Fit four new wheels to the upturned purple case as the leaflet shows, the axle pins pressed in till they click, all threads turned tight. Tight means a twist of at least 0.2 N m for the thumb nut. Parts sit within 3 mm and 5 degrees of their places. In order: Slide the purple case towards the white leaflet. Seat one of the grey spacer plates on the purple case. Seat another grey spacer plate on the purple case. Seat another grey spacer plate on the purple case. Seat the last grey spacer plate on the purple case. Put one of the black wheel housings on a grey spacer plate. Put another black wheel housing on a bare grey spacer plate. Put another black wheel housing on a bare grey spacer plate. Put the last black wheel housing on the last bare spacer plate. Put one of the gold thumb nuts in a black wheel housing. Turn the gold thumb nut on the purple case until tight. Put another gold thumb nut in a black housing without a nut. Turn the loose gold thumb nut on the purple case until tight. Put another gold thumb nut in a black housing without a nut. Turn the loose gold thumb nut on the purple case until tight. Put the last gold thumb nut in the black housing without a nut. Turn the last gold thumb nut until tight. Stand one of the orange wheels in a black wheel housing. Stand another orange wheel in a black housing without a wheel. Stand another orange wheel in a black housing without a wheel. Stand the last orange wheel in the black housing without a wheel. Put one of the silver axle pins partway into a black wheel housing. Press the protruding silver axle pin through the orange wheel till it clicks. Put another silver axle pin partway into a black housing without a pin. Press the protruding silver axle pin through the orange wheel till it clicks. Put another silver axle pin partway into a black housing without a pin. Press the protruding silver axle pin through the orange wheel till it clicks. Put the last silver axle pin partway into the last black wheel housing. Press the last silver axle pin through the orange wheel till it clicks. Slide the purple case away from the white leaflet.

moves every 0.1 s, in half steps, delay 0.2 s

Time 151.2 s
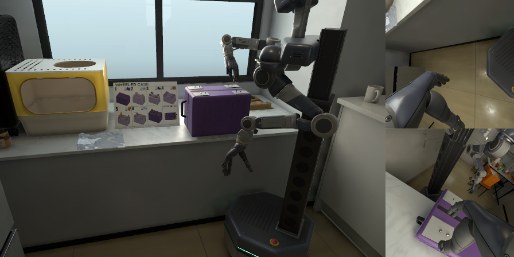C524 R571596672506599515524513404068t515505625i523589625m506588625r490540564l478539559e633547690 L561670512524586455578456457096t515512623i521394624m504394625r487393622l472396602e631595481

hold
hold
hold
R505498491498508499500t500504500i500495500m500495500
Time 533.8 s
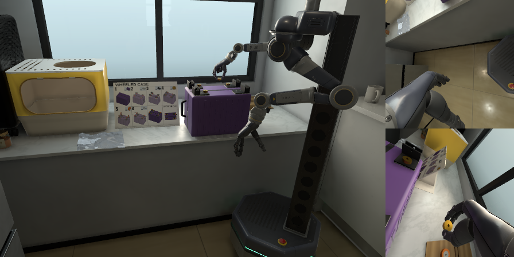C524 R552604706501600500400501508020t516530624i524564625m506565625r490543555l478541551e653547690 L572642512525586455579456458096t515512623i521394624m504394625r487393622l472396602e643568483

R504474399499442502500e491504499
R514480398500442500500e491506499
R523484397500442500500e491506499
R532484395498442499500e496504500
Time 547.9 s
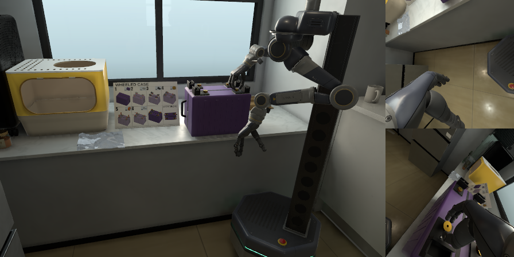C524 R572603638501600502408502461027t514526624i524568625m506568625r490542559l478541554e663553687 L572642512525586456579456458096t515512623i521394624m504394625r487393622l472396602e643568483

R503504499497410501500r500501503l500500502
R501504498499408502500t501500500r500500502
R501502498500406500500
R500500500500406500500r500500501l501500501e412494502
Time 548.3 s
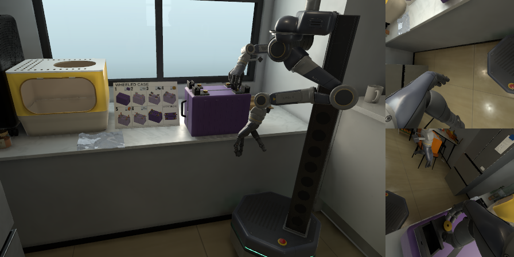C524 R572604639500600501450500414028t514525624i524568625m506568625r490541565l478540558e653552689 L572642512525586455579456458096t515512623i521394624m504394625r487393622l472396602e643568483

R500500500500406500500i500501500
R501500498500406500500e402482491
R499498497500412500500l500499501
R501498498502430501500
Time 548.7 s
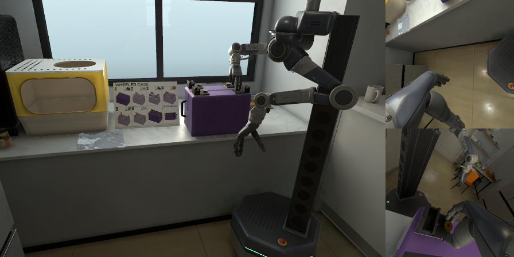C524 R572604639499600500518500402028t515525624i524569625m506568625r490540566l479540559e633550688 L572642512525586455579456458096t515512623i521394624m504394625r487393622l472396602e643568483

R501500498502450501500e455488489
R502500501500474500500
hold
hold
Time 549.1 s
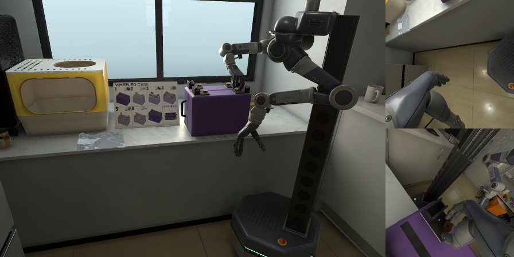C524 R572604639499600500561500421029t515525624i524569625m506568625r490540566l479539560e623548686 L572642512525586456579456458096t515512623i521394624m504394625r487393622l472396602e643568483

R501500498
Rt500504500i500497500m500496500
Rt500505500
R501500498502504501500i500496500m500496500
R503502499502514501500t500499500i500496500m500501500
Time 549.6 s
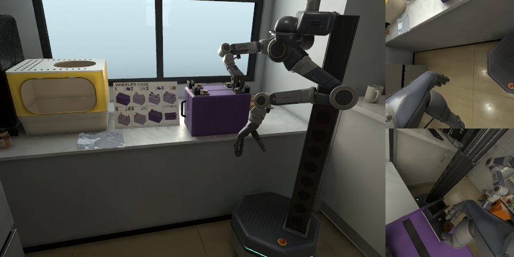C524 R572604639499600499562500421025t515527624i524568625m506566625r490540566l479539560e622548686 L572642512525586455579456458096t515512623i521394624m504394625r487393622l472396602e643568483

R503502499500524500500t500504499i499500500m500498499
R503502499500542500500t501513496i499497499m500493498r500500498l500501498e539508510
R503500499500558500500t502522493i499493498m499489496r500500497l501500497
R503500499500568500500t503521493i499491497m499489496l501501497e565512512
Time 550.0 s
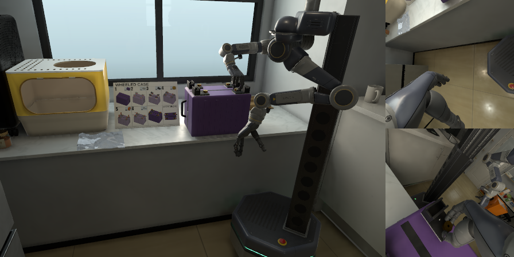C524 R572604639499600500550501414022t515528624i524565625m507566625r490540566l479539560e627549687 L572642512525586456579456458096t515512623i521394624m504394625r487393622l472396602e643568483

R504500498500570500500t503521493m499488495r500500497l501501497
R504498498500570500500m500489496r500500497e571508506
R504498498500572500500l500500498
R502500497499572502500r500500497l500500498
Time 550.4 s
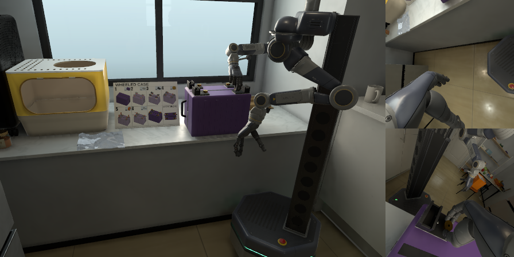C524 R572605639500600501495501400019t514531624i524564624m506565625r490540562l479540555e642552689 L572642512525586455579456458096t515512623i521394624m504394625r487393622l472396602e643568483

R504500498499570502500e568502497
R503498499500570500500r500501497l500501498
R501500498500572500500
R502500497502572501500
